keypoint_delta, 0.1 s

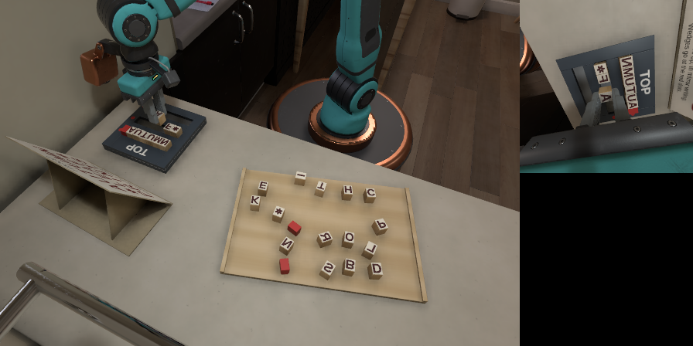R -226 515 569, 0 100 0, -42 0 -91, 21. Camera 1363, 1 79 61, 100 -2 0

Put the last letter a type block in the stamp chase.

R500505500491500481509500519
